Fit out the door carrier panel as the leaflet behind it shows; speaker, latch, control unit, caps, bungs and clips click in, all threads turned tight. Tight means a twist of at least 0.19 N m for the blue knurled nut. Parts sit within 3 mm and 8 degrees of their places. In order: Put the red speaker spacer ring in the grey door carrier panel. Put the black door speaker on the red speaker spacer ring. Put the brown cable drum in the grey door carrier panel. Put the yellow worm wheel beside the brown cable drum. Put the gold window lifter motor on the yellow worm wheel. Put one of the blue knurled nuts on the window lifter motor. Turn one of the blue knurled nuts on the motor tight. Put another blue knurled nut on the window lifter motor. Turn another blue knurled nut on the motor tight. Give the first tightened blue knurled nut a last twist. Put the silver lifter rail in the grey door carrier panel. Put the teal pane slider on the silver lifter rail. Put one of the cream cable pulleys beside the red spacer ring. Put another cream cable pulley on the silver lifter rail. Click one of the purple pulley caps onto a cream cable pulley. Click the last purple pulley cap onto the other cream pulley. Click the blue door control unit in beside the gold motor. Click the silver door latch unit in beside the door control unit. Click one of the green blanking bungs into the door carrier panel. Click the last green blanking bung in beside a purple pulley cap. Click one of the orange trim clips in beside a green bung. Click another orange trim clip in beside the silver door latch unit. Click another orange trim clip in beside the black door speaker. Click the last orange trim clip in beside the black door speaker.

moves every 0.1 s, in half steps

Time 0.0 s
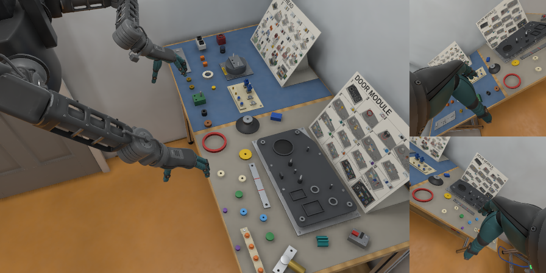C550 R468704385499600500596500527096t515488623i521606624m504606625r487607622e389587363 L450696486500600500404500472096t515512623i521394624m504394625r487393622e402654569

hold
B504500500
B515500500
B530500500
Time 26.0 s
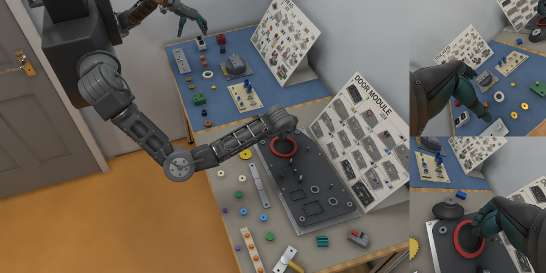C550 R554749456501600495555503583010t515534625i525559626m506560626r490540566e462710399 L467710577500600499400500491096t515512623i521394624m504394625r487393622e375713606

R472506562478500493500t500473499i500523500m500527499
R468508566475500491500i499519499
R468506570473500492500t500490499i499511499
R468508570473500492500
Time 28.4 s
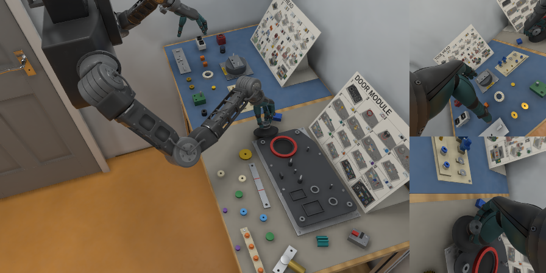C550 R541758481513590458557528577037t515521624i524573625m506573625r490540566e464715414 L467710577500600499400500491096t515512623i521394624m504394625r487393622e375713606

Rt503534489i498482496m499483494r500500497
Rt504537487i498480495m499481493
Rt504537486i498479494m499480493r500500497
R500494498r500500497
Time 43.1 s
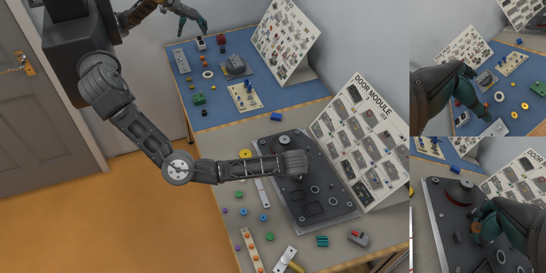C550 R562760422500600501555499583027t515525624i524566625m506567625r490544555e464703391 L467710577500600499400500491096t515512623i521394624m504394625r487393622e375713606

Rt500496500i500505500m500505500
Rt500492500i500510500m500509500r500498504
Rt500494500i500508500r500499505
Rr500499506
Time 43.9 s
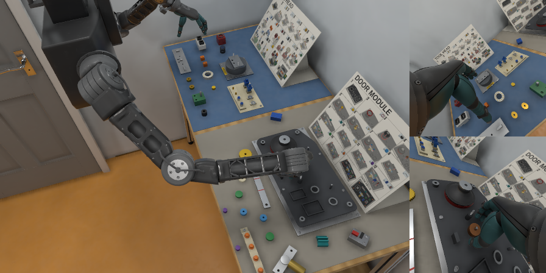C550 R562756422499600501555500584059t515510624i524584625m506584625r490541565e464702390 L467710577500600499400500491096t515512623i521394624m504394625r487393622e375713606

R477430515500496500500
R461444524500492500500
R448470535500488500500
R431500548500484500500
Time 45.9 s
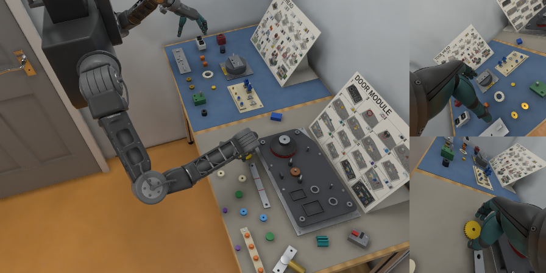C550 R519766451500600500523500597064t515507624i524586625m506586625r490540566e441710379 L467710577500600499400500491096t515512623i521394624m504394625r487393622e375713606

R500514500t500507500i500495500m500495500
R500518500
R500518500i500495500m500495500
R500512500t500504500i500495500m500495500
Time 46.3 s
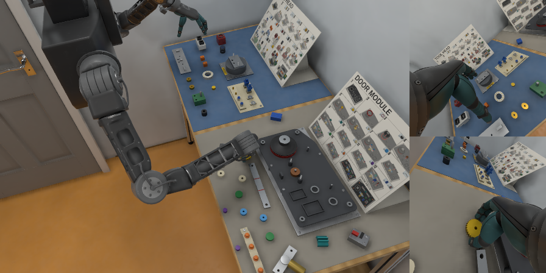C550 R519770451500600500523500597053t515514624i524581625m506582625r490540566e441711380 L467710577500600499400500491096t515512623i521394624m504394625r487393622e375713606

Rt500504500i500495500m500495500
R500502500i500495500m500495500
Rt500504500i500495500m500495500
Rt500504500i500495500m500495500
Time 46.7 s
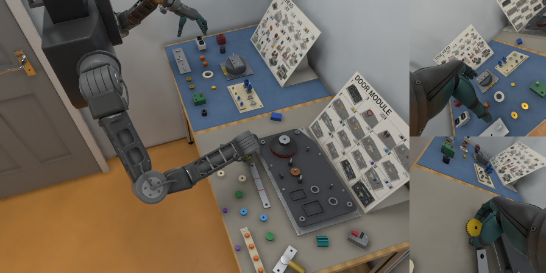C550 R519770451500600500523500597045t515516624i524576625m506576625r490540566e441711380 L467710577500600499400500491096t515512623i521394624m504394625r487393622e375713606

Rt500504500i500495500m500495500
R500500500t501500500i500495500m500498500
R500484498500502500500t500503500i499499500
R504464496t501508499i499498499m500498499r500500499
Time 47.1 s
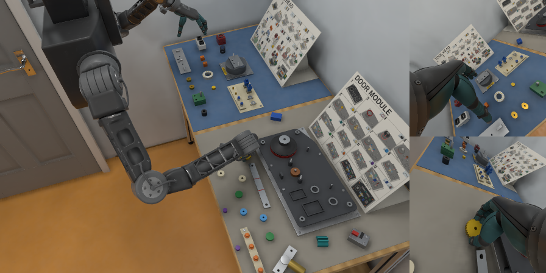C550 R519768451500600500524500597043t515515625i524573626m506573625r490540566e441711379 L467710577500600499400500491096t515512623i521394624m504394625r487393622e375713606

R519446487500504500500t501513498i499497499m500496499r500500497
R535442478500508500500t501513498i500495499
R552448465500512500500t500512498i500493499m500494498r500500497
R567458454500516502500r500500497
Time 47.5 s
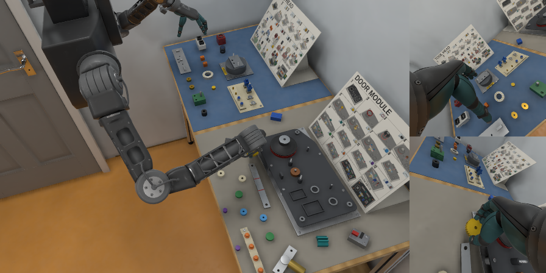C550 R527757445500600500530500595041t515518624i524574625m506573625r490540562e444707378 L467710577500600499400500491096t515512623i521394624m504394625r487393622e375713606

R577462447500518502500i499493499
R583462445500518500500m500494499r500500497
R583462443500518500500
R583464443500518500500r500501497
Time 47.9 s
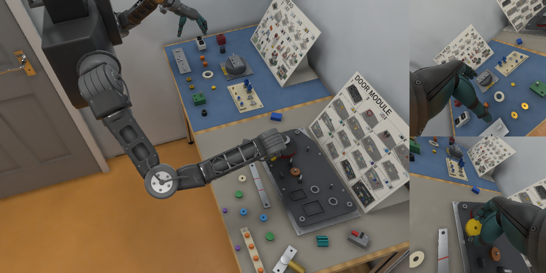C550 R543750434498600501542500591040t515518624i524573625m506573625r490540559e452704380 L467710577500600499400500491096t515512623i521394624m504394625r487393622e375713606

R583472443500520498500
R581482445500520498500
R571502452498516500500r500501499
R558518463498512500500
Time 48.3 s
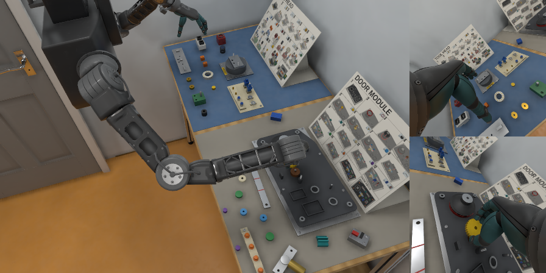C550 R559748424498600500552500585040t515518624i524573625m506573625r490541557e461701385 L467710577500600499400500491096t515512623i521394624m504394625r487393622e375713606

R535532478498508500500
R517538487500506498500r500501499
R506528496
hold
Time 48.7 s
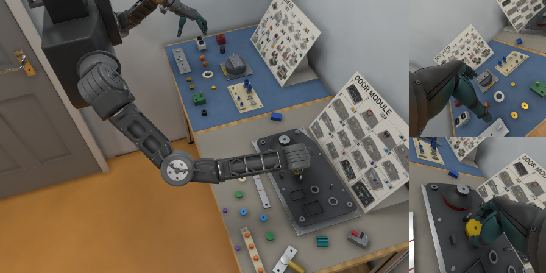C550 R563753422499600501555500583040t515518624i524573625m506573625r490543556e464701389 L467710577500600499400500491096t515512623i521394624m504394625r487393622e375713606

hold
hold
R500502498498500498500
R500506500
R500508500
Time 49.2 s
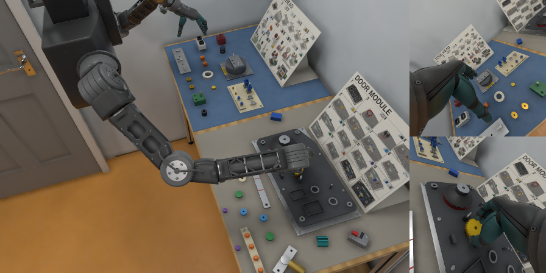C550 R563754421500600500555500583040t515518624i524573625m506573625r490543556e463701389 L467710577500600499400500491096t515512623i521394624m504394625r487393622e375713606

R500510500
R500514500
R500516500
R500512500
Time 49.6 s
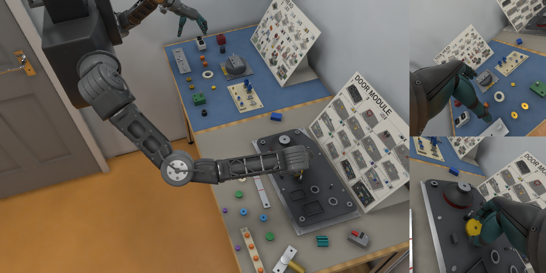C550 R563757421500600500555500583040t515518624i524573625m506573625r490543556e464702390 L467710577500600499400500491096t515512623i521394624m504394625r487393622e375713606

hold
R500500500
hold
Rt500509499i499495499m500495499
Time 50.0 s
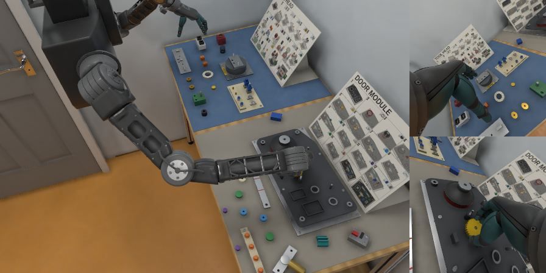C550 R563757421500600500555500583040t515518624i524573625m506573625r490543556e464702390 L467710577500600499400500491096t515512623i521394624m504394625r487393622e375713606

Rt500503500i500498500m500498500
R500498500t500499500i500501500m500501500
Rt500497500i500503500m500503500
Rt500495500i500505500m500505500
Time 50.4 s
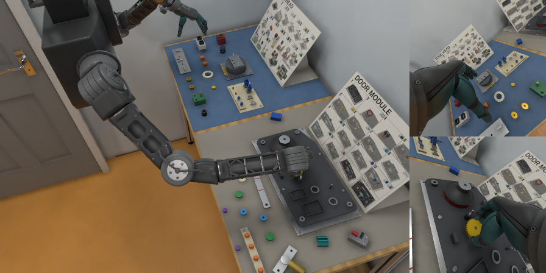C550 R563757421500600500555500583044t515516624i524575625m506575626r490543556e464702390 L467710577500600499400500491096t515512623i521394624m504394625r487393622e375713606

R500498500t500489500i500512500m500513500r500499504
Rt500493500i500509500m500510500r500499505
Rr500500506
R500496500m500501500r500499506
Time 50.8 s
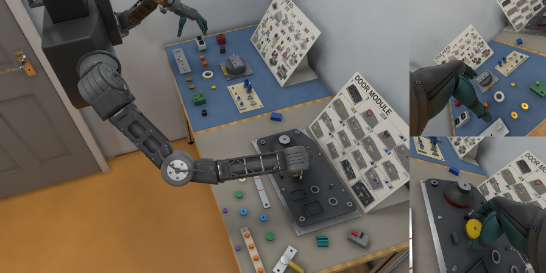C550 R563757421500600500555500583063t515508624i524585625m506586626r490542561e464702390 L467710577500600499400500491096t515512623i521394624m504394625r487393622e375713606

R500478500
R500452500r500499503
R500422500r500499502
R500404498
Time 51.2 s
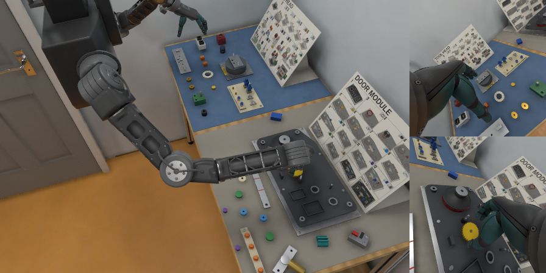C550 R563750421500600500555500583063t515508624i524585625m506586626r490541565e463700387 L467710577500600499400500491096t515512623i521394624m504394625r487393622e375713606

R500410500
R500434500
R500464500
hold
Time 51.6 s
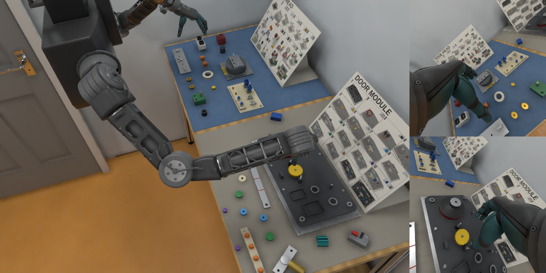C550 R563734421500600500555500583063t515508624i524585625m506586626r490540566e465696385 L467710577500600499400500491096t515512623i521394624m504394625r487393622e375713606

hold
hold
hold
hold
B503500499
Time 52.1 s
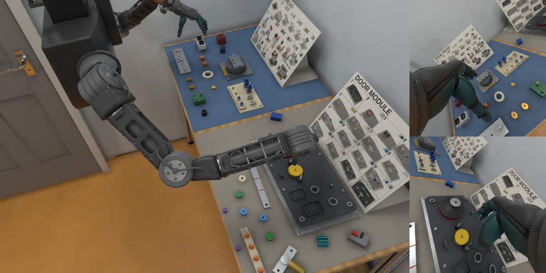C550 R563734421500600500555500583063t515508624i524585625m506586626r490540566e465696385 L467710577500600499400500491096t515512623i521394624m504394625r487393622e375713606

B512500495
B525500490
B539500484
B551500480
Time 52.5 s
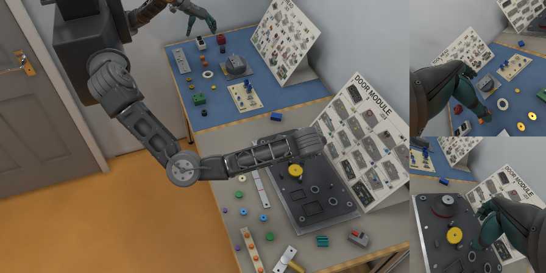C550 R571734419500600500558500581063t515508624i524585625m506586626r490540566e470696385 L481710578500600499400500494096t515512623i521394624m504394625r487393622e386713608

B560501476
B565503474
B567504473
B566505474
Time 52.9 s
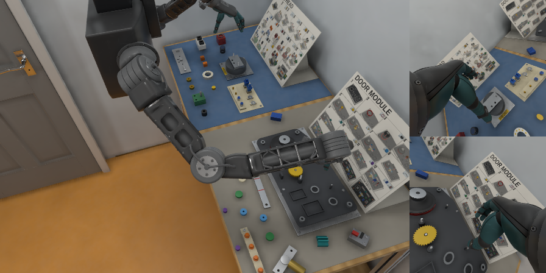C550 R591734413500600500564500577063t515508624i524585625m506586626r490540566e487696387 L513710579500600499400500502096t515512623i521394624m504394625r487393622e419713616

B562506475
B554506478
B545506482
B533505487
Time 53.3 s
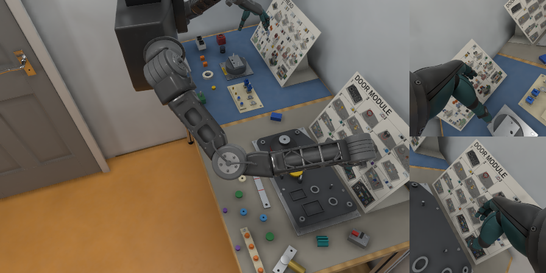C550 R607734409500600500568500573063t515508624i524585625m506586626r490540566e502696389 L538710579500600499400500507096t515512623i521394624m504394625r487393622e449713622

B519503492
hold
hold
hold
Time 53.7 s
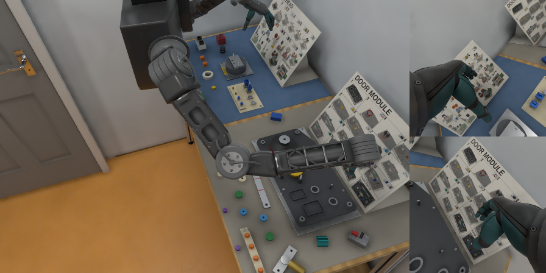C550 R608734409500600500569500573063t515508624i524585625m506586626r490540566e505696390 L541710579499600499400500508096t515512623i521394624m504394625r487393622e455713623

hold
hold
hold
hold
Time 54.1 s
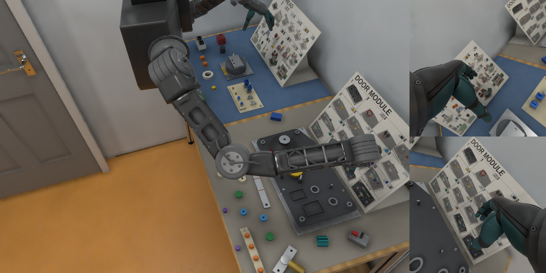C550 R608734409500600500569500573063t515508624i524585625m506586626r490540566e505696390 L541710579500600499400500508096t515512623i521394624m504394625r487393622e455713623

R483508479t500510500i500495500m500495500
R463516458500498500500t500511500
R444526433t500505500i500495500m500495500
R435530422500498500500t500503500i500495500m500494500
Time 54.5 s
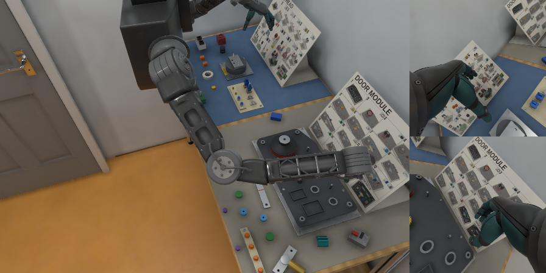C550 R600737399500600500568500573049t515516624i524580625m506581626r490540566e499696385 L541710579500600499400500508096t515512623i521394624m504394625r487393622e455713623

R429534414500498500500t500502500i500495500m500494500
R427534414500496500500i500499500m500498499
R427534414t501508499i499497500m500497499r500501498
R429534414500496502500t500501500i500499500r500501500
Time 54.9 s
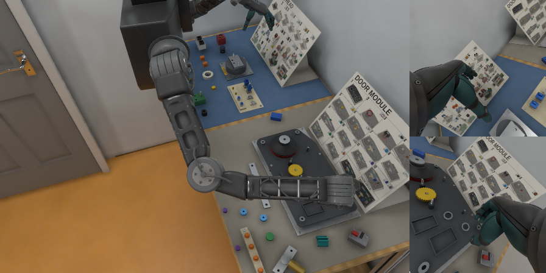C550 R587744384501600500567500574043t515519624i524577625m506576625r490540566e486695378 L541710579500600499400500508096t515512623i521394624m504394625r487393622e455713623

R429534414t500504500i500496500m500496500r500500499
R429532414t500497500i500499500m500500501r500500501
R427534416500498500500
R427534414500496500500t500497500i500501500m500502500r500500501
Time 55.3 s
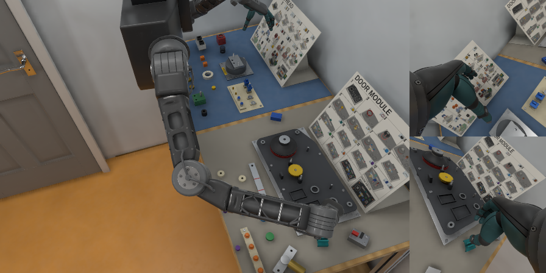C550 R571751364500600500565499576040t515519624i524575625m506575626r490541566e476693374 L541710579500600499400500508096t515512623i521394624m504394625r487393622e455713623

R429534414
R429532414500496502500
R429534416
R433532422
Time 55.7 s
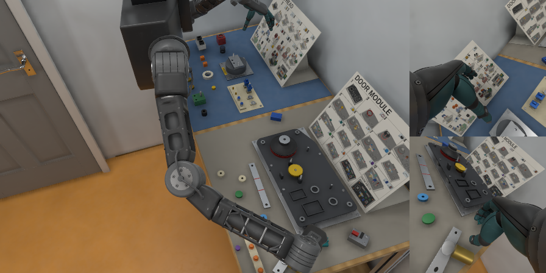C550 R558757349500600501564499577042t515518624i524575625m506575625r490540566e471693373 L541710579500600499400500508096t515512623i521394624m504394625r487393622e455713623

R444526435500498500500
R459518452
R481508475
R493504490498500502500
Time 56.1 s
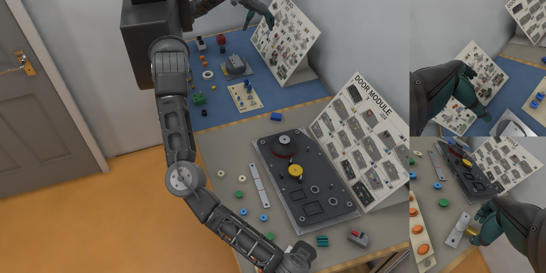C550 R549761339501600501563499578042t515518624i524575625m506575625r490540566e472692373 L541710579500600499400500508096t515512623i521394624m504394625r487393622e455713623

hold
hold
R500514502
R498530502t500505500i500495500m500495500
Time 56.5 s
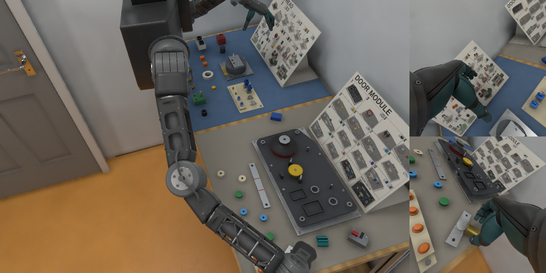C550 R549763339500600500563500578042t515518624i524575625m506575625r490540566e472692373 L541710579500600499400500508096t515512623i521394624m504394625r487393622e455713623

R498538502
R500534500t500505500i500495500m500495500
R502520500t500504500i500495500m500495500
Rt500504500i500495500m500495500
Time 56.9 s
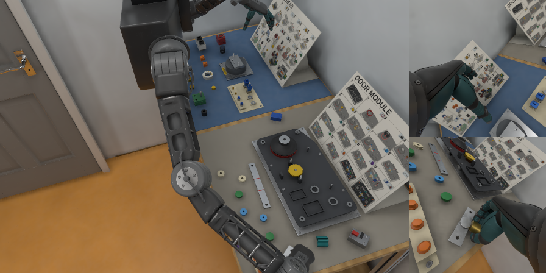C550 R549769339500600501563500578029t515524624i524568625m506569625r490540566e475695375 L541710579500600499400500508096t515512623i521394624m504394625r487393622e455713623

R500500500i500495500m500495500
Rt500504500i500495500m500495500
Rt500505499i500497499m500498499
Rt501518495i499491497m500492497r500500498
Rt503530489i498485495m499487494r500500497
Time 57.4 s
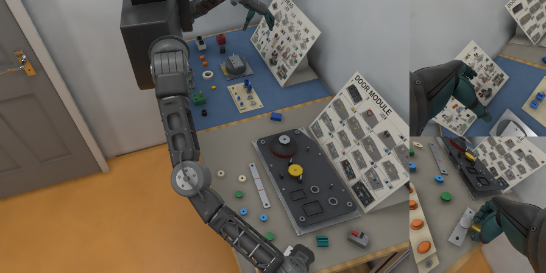C550 R549769339500600500563500578023t515527624i524565625m506566625r490540565e475695375 L541710579500600499400500508096t515512623i521394624m504394625r487393622e455713623

Rt504533486i497483494m499484493
R500496500t504533486i497482494m499483493r500500497
R500480504500504500500r500500497
R503460512500510500500i498481494e457484484
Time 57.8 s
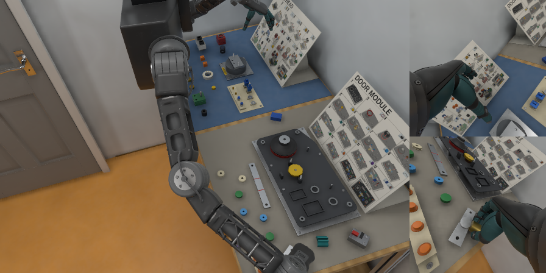C550 R549766339500600500564500576022t515529624i523565625m506565625r490540561e474695374 L541710579500600499400500508096t515512623i521394624m504394625r487393622e455713623

R504450526500520500500r500500497
R502450538500530500500
R503458548502538500500r500501497
R503466552502540500500
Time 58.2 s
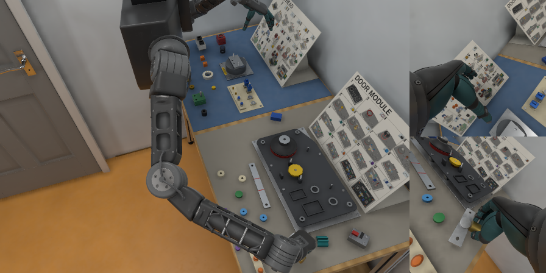C550 R550758347499600500580500561022t515528624i524565626m506565625r490541558e459692372 L541710579500600499400500508096t515512623i521394624m504394625r487393622e455713623

R505472552502540500500
R505476550500540500500r500501498
R505482550500540498500
R505484552500540498500
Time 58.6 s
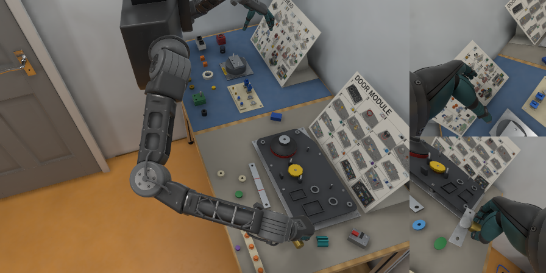C550 R550753358500600500593500536022t515528624i524565626m506565625r490542556e447693374 L541710579500600499400500508096t515512623i521394624m504394625r487393622e455713623

R503486552502540500500
R505488550502538500500
R505488550502538500500
R505490552502540500500
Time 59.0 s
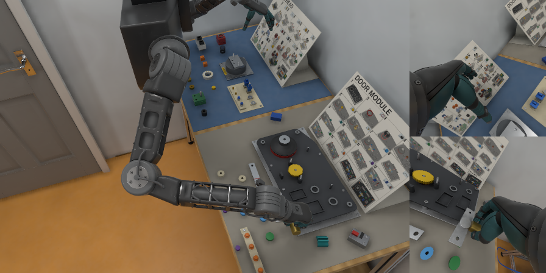C550 R551751368499600501600501509022t515528624i524565626m506565625r490542556e440694376 L541710579500600499400500508096t515512623i521394624m504394625r487393622e455713623

R505490552502540500500
R503492552500540500500
R503490550500540500500
R505490550500540500500e503528518
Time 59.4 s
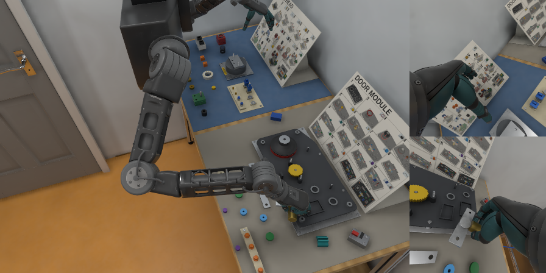C550 R552749378499600501598501481022t515528624i524565626m506565625r490542556e438699380 L541710579500600499400500508096t515512623i521394624m504394625r487393622e455713623

R505490550500540500500
R505490552500540500500
R505492552502540500500
R505492552502540500500
